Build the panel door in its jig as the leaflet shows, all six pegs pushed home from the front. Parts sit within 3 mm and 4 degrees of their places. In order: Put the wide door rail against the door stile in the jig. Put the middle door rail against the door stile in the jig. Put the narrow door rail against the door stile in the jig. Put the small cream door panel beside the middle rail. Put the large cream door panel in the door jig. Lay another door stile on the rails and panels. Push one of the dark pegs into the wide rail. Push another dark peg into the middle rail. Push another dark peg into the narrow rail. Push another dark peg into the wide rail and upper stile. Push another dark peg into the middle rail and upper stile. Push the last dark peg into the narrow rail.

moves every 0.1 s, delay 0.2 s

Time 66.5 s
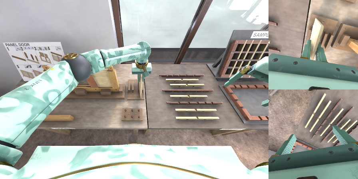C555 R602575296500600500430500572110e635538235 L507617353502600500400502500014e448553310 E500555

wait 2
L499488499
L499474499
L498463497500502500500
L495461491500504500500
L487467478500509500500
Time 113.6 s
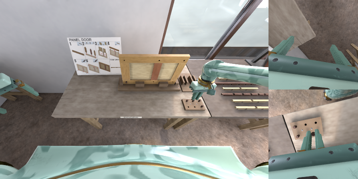C555 R590628323507599489400507498012e622543275 L372591297500600501429501429108e358541226 E500555

R467495515518498498500e495498508
R466497516518498498500
R465498517518497498500
R464500517518497498500
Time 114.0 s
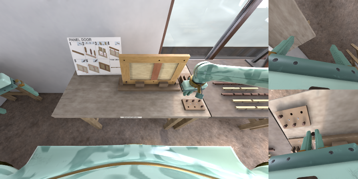C555 R575626330511598517401512497012e620542278 L372591297500600501429501429108e358541226 E500555

R464502517518498498500
R464503517518498498500
R465504517518497498500
R467506517518497497500
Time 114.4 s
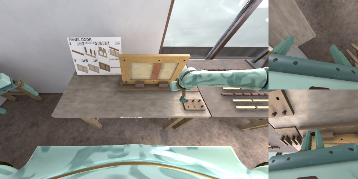C555 R559627338513589543401516497012e613547287 L372591297500600501429501429108e358541226 E500555

R468507517518498497500
R470508517518498498500e473522515
R473509516519497498500e473523512
R476511515519497497500e474525508
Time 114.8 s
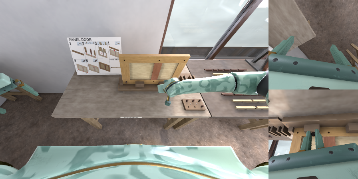C555 R547629345514576563402520498012e601556295 L372591297500600501429501429108e358541226 E500555

R480511514518498497500e475526504
R484511512517498497500e478524502
R488510509513498498500
R493507507509499498500
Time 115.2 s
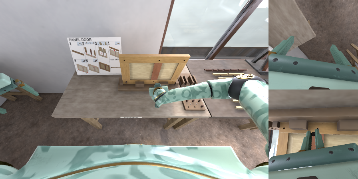C555 R537634352514556582403524500012e590567297 L372591297500600501429501429108e358541226 E500555

R497503504505499499500
hold
R501500499
hold
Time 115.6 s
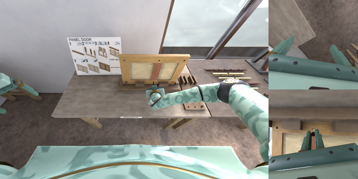C555 R535636354513548587403525501012e587571297 L372591297501600501429501429108e358541226 E500555

hold
hold
R504507504500501499500
R506513508499501499500
R504510509
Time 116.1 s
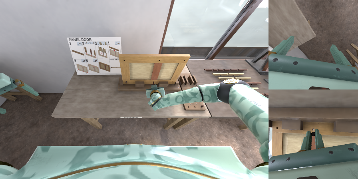C555 R536638355515549586403526502012e587571297 L372591297501600501429501429108e358541226 E500555

R502504509
R501500512
R500499514e494495505
R500499514e493494506
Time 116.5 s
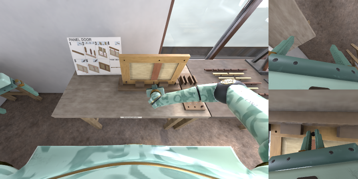C555 R537640359514549586403526501012e585571298 L372591297500600501429501429108e358541226 E500555

R500500512
R500500509
R500499506
R500499503
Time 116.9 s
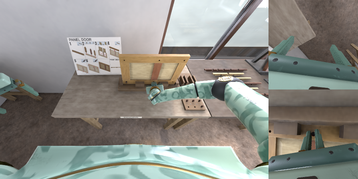C555 R537641364515549586403526501012e583569300 L372591297501600501429501429108e358541226 E500555

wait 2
R500499501
R500499500
hold
R501499500501500499510
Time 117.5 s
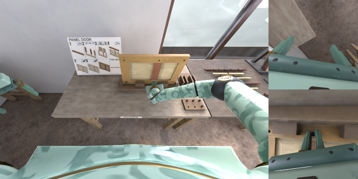C555 R537640364514549586403526501012e583569300 L372591297500600501429501429108e358541226 E500555

hold
R500500500500500500500
hold
hold
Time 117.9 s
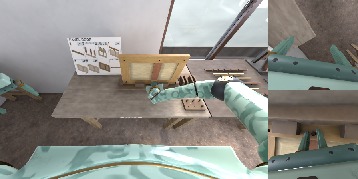C555 R537640365515549586404527501022e583570300 L372591297501600501429501429108e358541226 E500555

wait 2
R501499487499500500500
R503498475497500500500
R509493476492499499500e518488497
R515489481486498498500e522475501
R520487484483498498500e526470499
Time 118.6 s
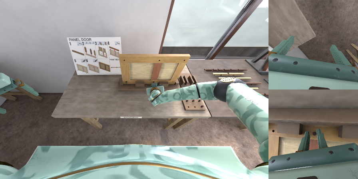C555 R538640358515552584404527500022e588568298 L372591297501600501429501429108e358540226 E500555

R525487484482498497503e527469496
R529488484482498497500e527468493
R532489483482497498500e528469489
R535489482482498498500
